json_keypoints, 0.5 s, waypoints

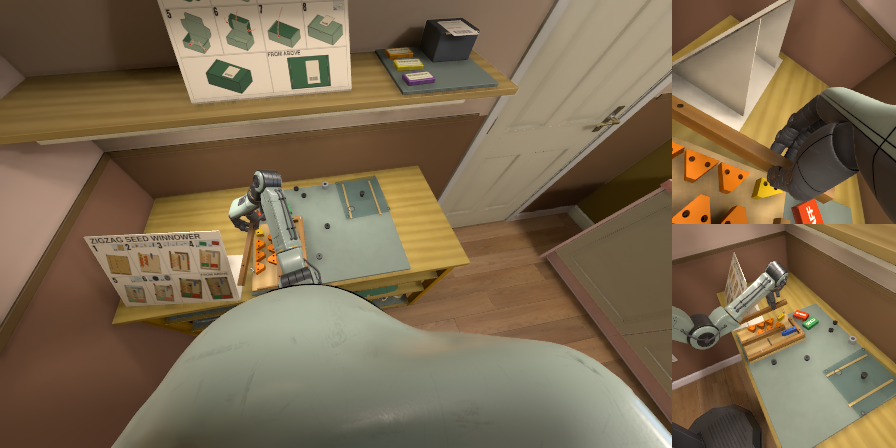R 659 128 134, 1 0 -100, 34 94 0, 12, tips 21 39 148, 31 71 150, 8 69 148, -14 52 67. Base. Head -20 57. Camera 96 -24 876, 52 -19 -84, -34 -94 0
{"arm": {"points": [658.0, 128.8, 254.2, 653.5, 113.1, 134.2, 664.6, 143.6, 134.2], "thumb": [20.7, 38.5, 148.3], "index": [30.9, 70.9, 150.4], "middle": [8.0, 69.2, 148.2], "ring": [-13.5, 52.1, 67.4]}, "base": [0.0, 0.0, 0.000], "head": [-0.350, 0.990]}

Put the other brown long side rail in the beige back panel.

{"arm": {"points": [661.0, 141.9, 233.9, 659.1, 131.8, 113.9, 662.6, 151.5, 113.9], "thumb": [20.5, 60.4, 141.3], "index": [28.7, 57.3, 145.5], "middle": [7.0, 61.8, 145.3], "ring": [-13.5, 52.2, 67.4]}}
